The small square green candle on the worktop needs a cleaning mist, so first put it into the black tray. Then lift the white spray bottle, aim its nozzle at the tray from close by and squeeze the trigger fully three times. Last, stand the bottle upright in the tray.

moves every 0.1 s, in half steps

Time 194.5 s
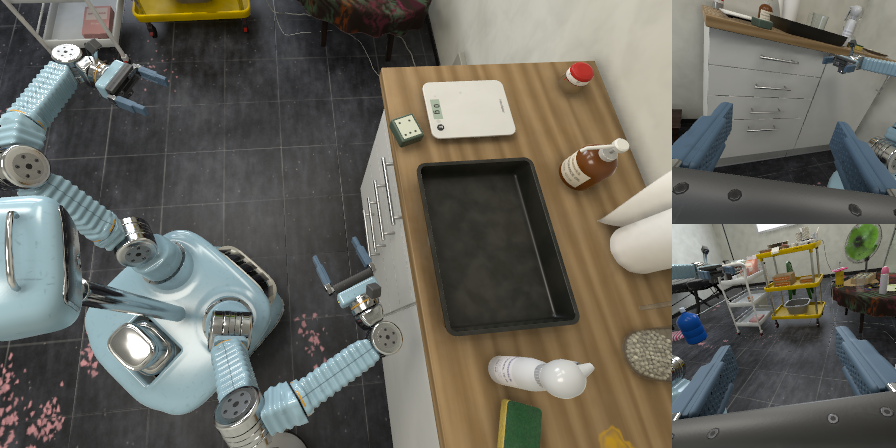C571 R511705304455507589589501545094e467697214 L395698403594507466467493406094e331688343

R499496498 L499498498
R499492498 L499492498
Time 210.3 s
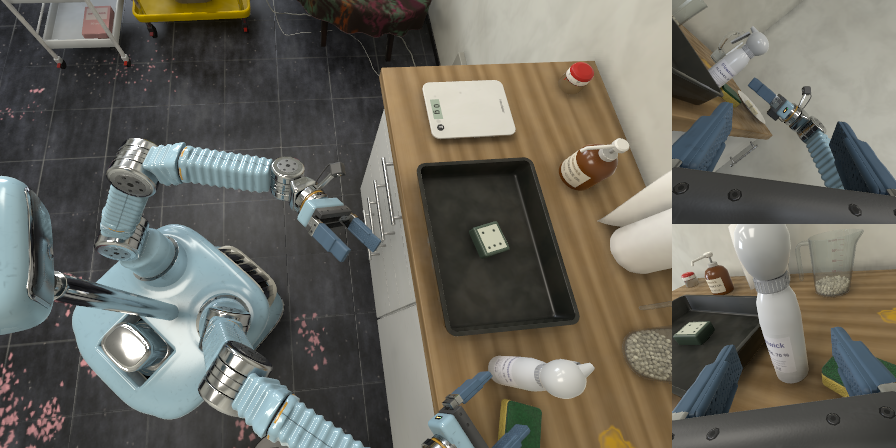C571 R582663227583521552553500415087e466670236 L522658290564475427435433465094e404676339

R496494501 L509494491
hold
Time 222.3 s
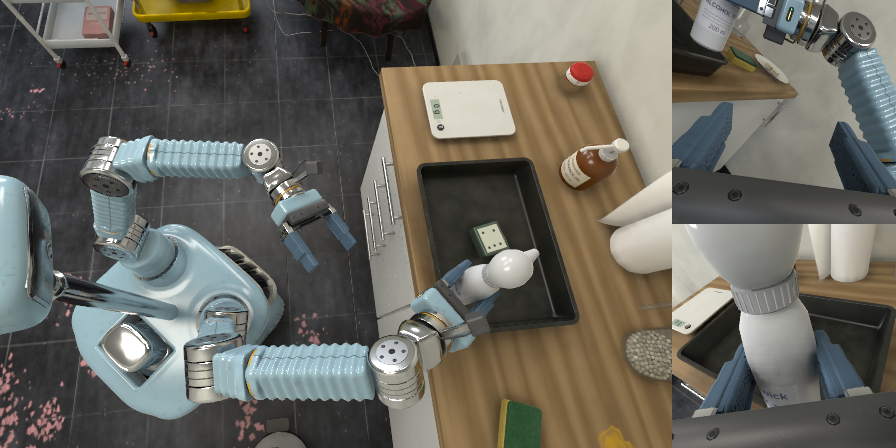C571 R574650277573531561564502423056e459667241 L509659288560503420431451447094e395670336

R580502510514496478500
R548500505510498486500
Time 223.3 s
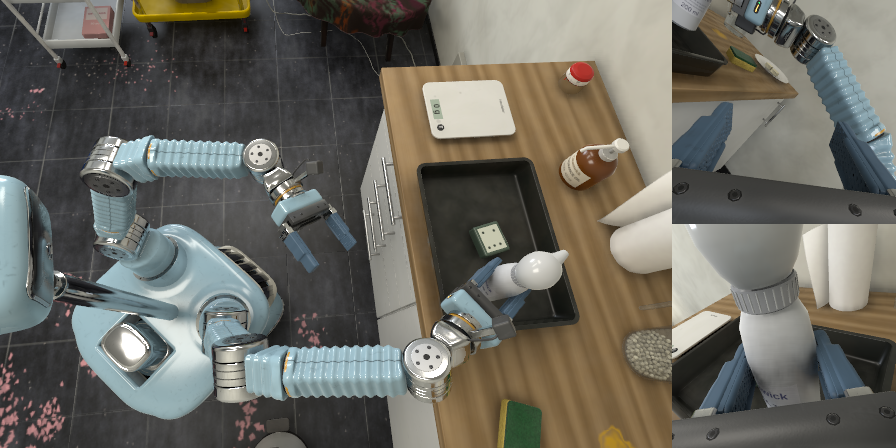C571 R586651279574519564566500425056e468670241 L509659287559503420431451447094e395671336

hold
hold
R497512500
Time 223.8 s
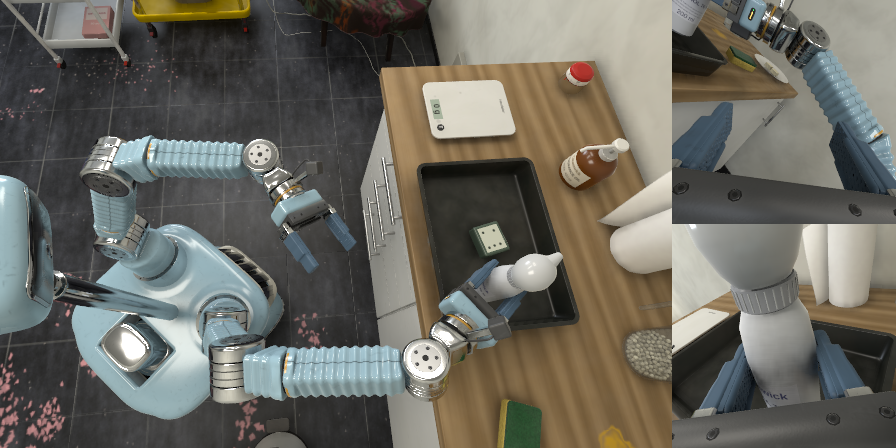C571 R586656278574519564566500424056e467669241 L509659287559503420431451447094e394670336

R497564500
R497554500
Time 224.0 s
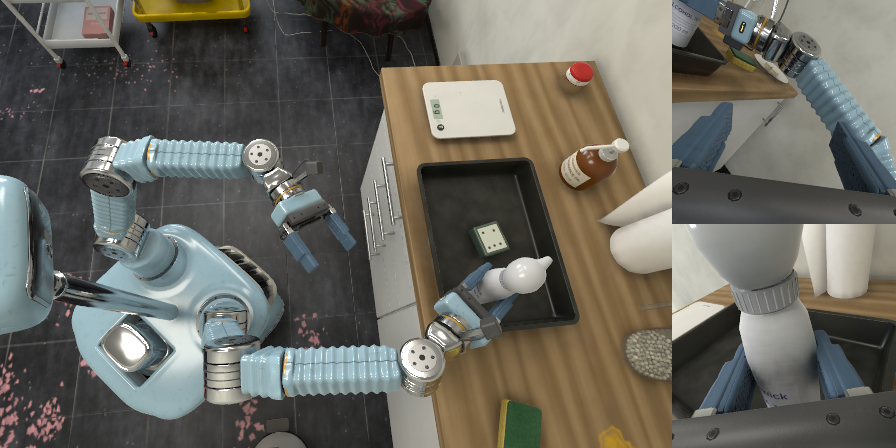C571 R586661278575519564565500424056e464669240 L509659287559503420431451447094e394670336

R497540500498500501500
R497522500
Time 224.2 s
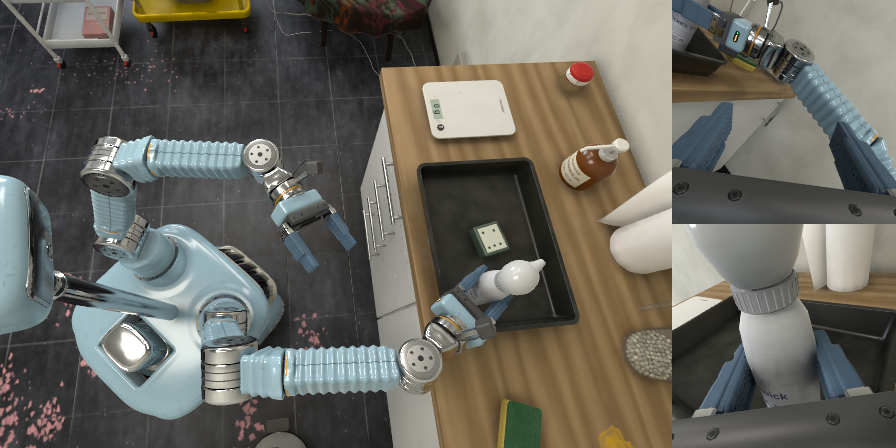C571 R586666278575520564565500424056e463668240 L509659287559503420431451447094e394670336

R497514500500500500525
R497504500
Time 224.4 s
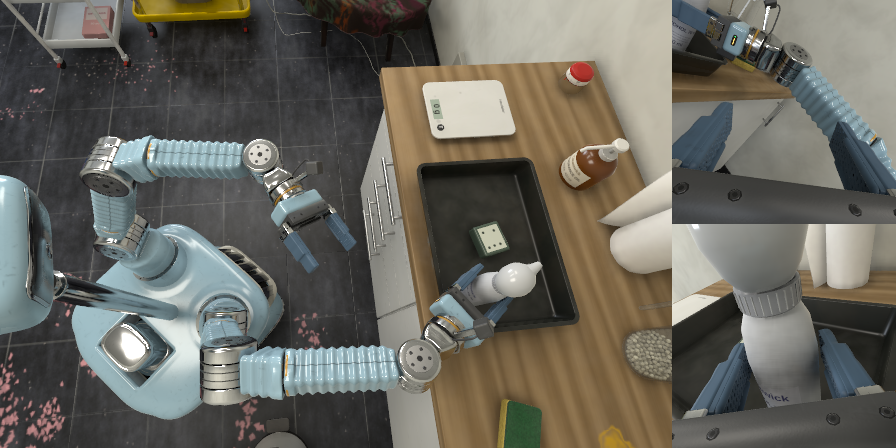C571 R586668278575520564565500424072e463668240 L509659287559503420431451447094e394670336

hold
hold
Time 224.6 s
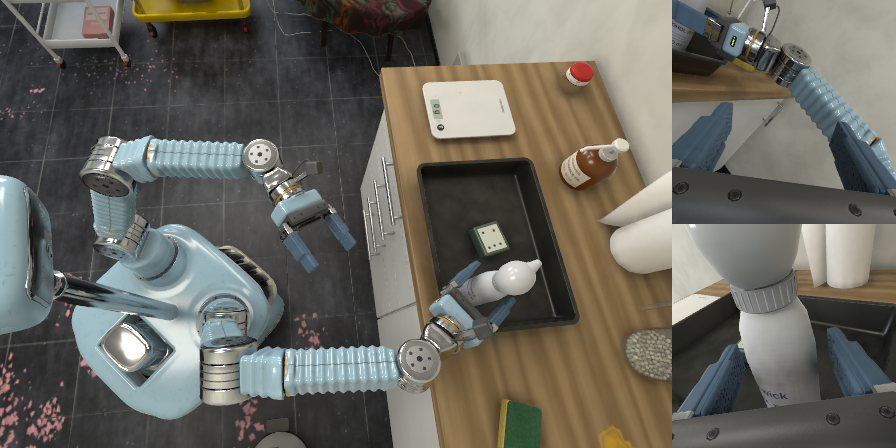C571 R586668278575520564565500424081e463668240 L509659287559503420431451447094e394670336

hold
hold
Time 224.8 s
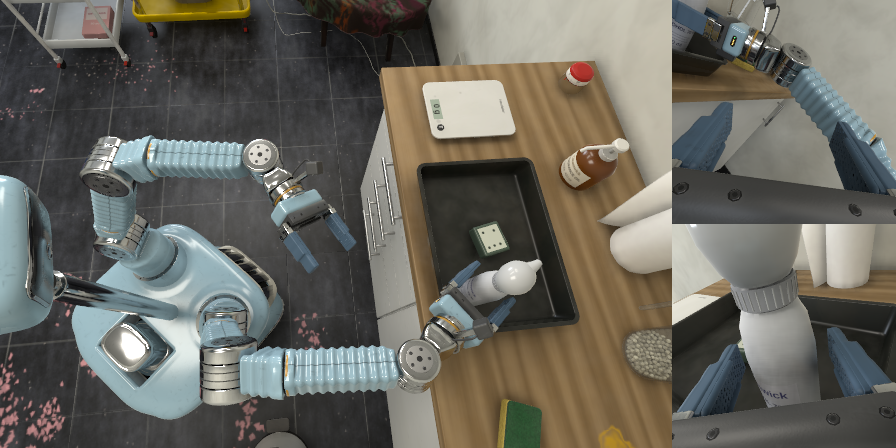C571 R586668278575520564565500424081e463668240 L509659287559503420431451447094e394670336

hold
hold
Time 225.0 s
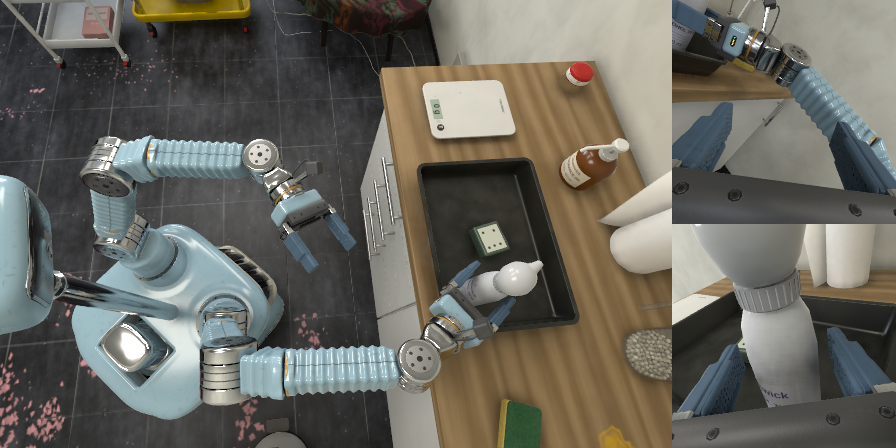C571 R586668278575520564565500424081e463668240 L509659287559503420431451447094e394670336

hold
hold
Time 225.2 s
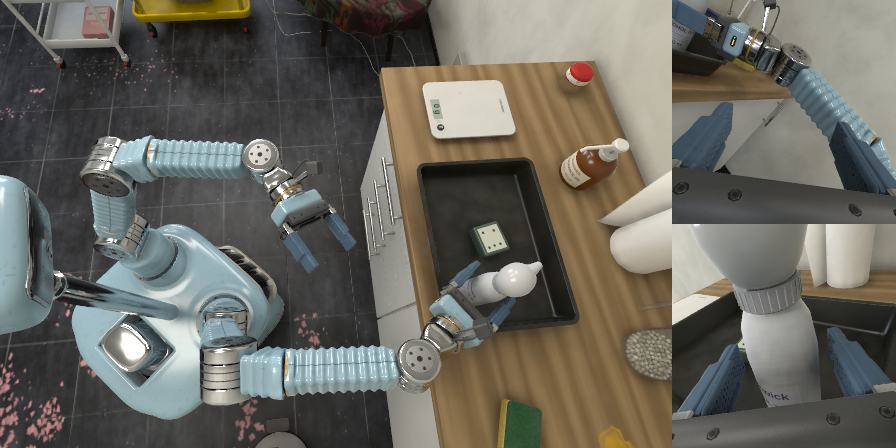C571 R586668278575520564565500424081e463668240 L509659287559503420431451447094e394670336

R494496499500500500508
R482490488
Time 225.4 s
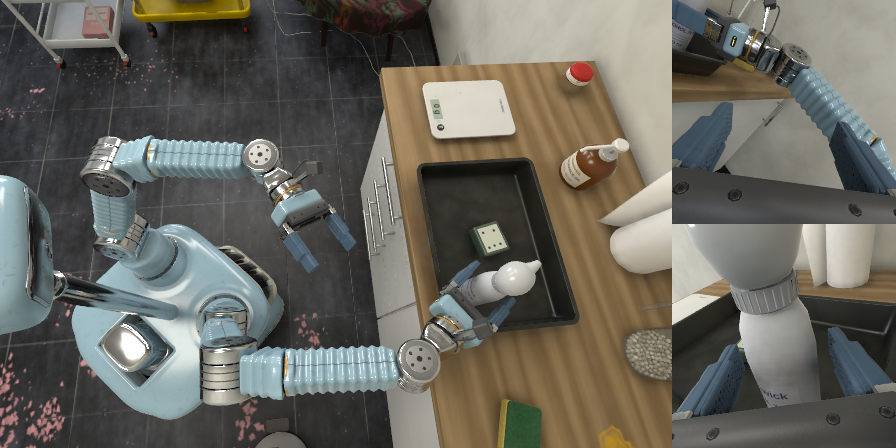C571 R586668278575520564565500424081e463668240 L509659287559503420431451447094e394670336

R467482474500500500513
R447472456
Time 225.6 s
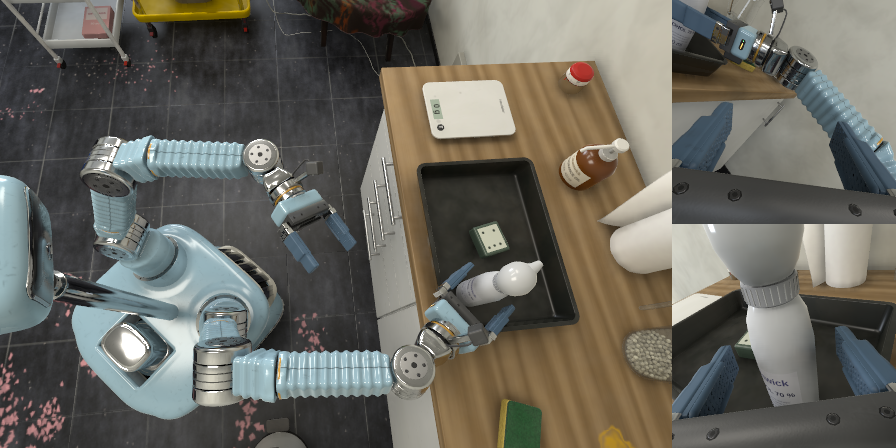C571 R582666275575520564565500424094e460668240 L509659287559503420431451447094e395670336

R435464446
R422454435
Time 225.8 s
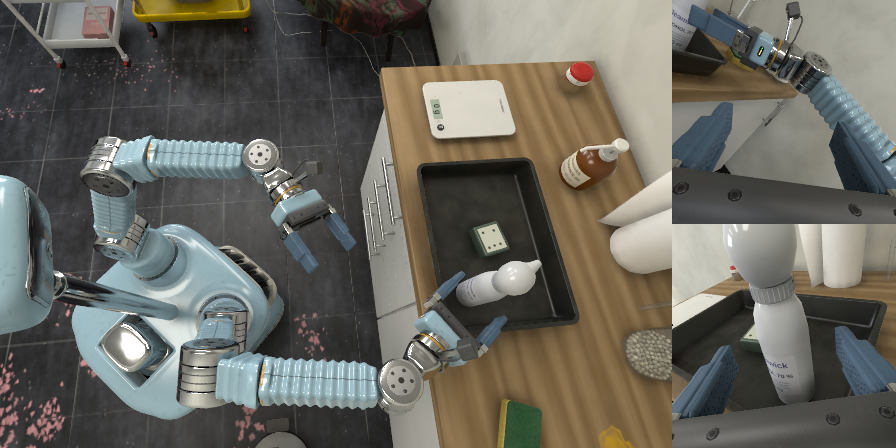C571 R578664271575520563565500424094e455667239 L509659287559503420431451447094e395670336

R418452433e443492506
R430458442
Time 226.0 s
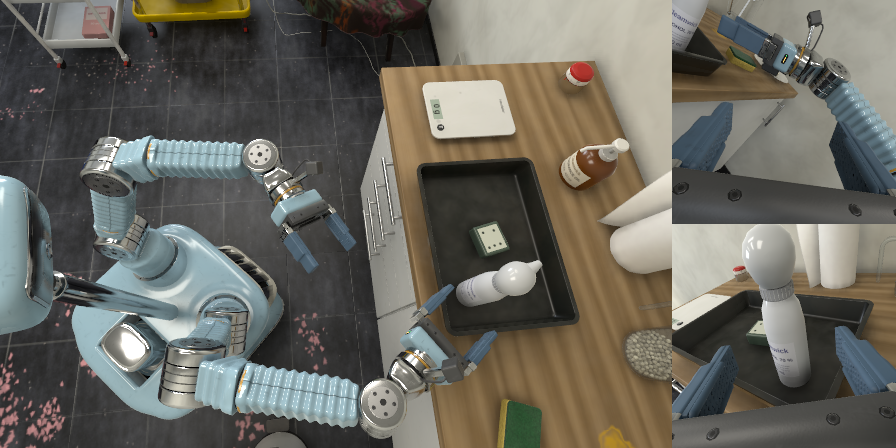C571 R568658263575520563565500424094e449666239 L509659287559503420431451447094e395671336

R448466458
R471480476
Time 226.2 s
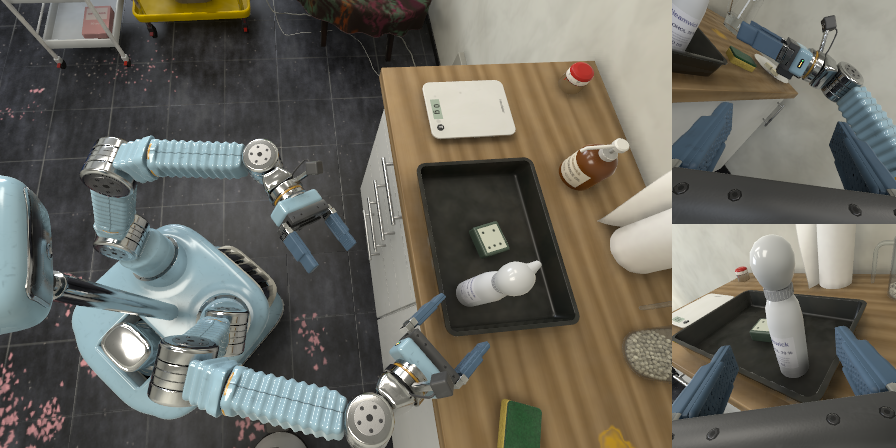C571 R564656260575520563565500424094e445665240 L509659287559503420431451447094e395671336

hold
R496496501
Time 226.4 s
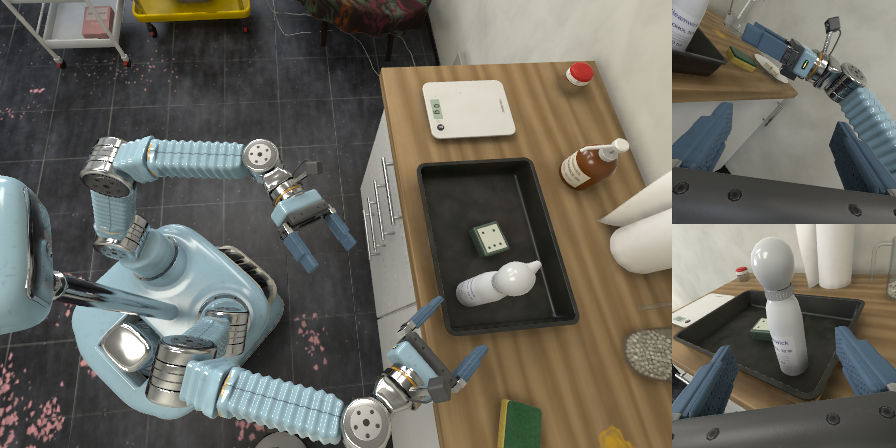C571 R563655258575520563565500424094e444665240 L509659287559503420431451447094e395671336

hold
hold
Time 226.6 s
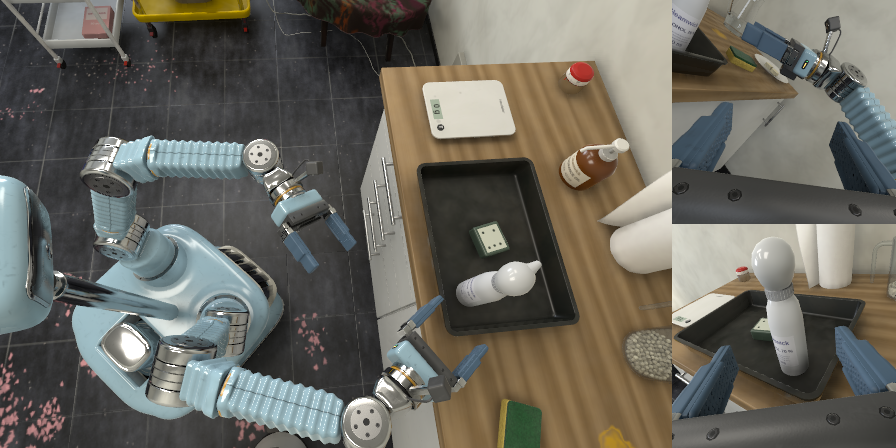C571 R563655259575520564565500424094e444665240 L509659287559503420431451447094e395671336

R497496500
hold
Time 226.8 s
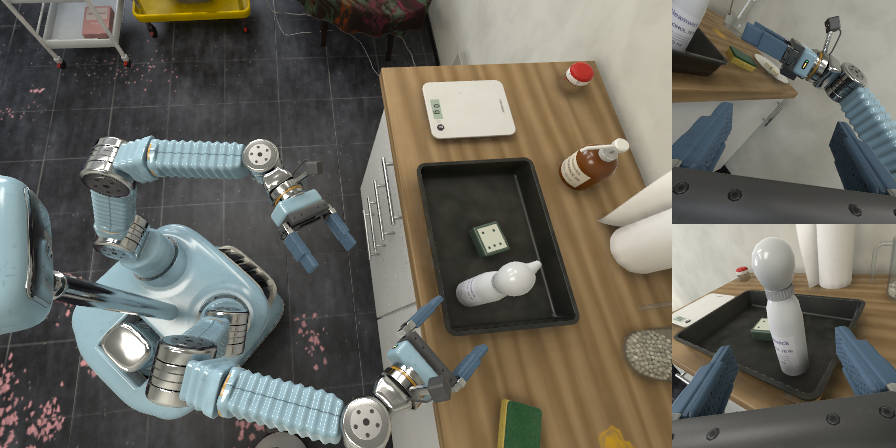C571 R563655259575520564565500424094e444665240 L509659287559503420431451447094e395671336

hold
hold
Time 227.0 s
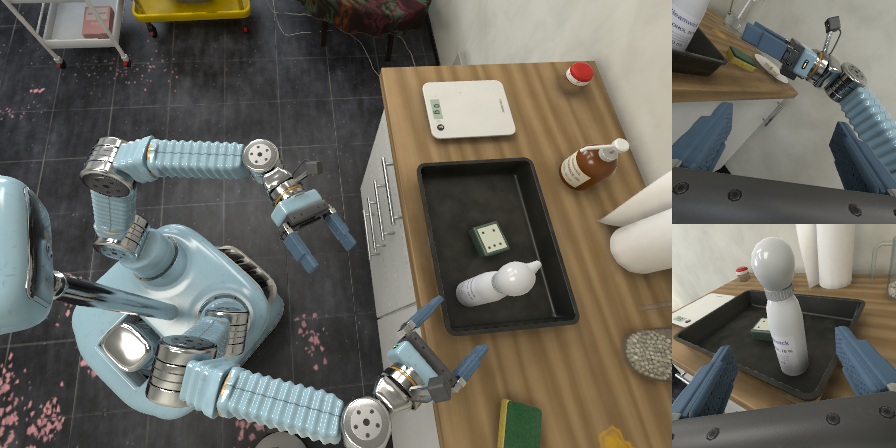C571 R563655259575520564565500424094e444665240 L509659287559503420431451447094e395671336

hold
hold
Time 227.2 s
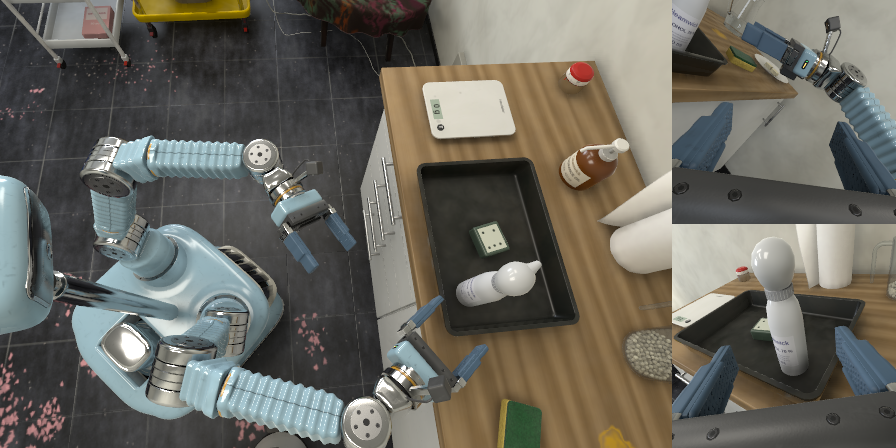C571 R563655259575520564565500424094e444665240 L509659287559503420431451447094e395671336

done
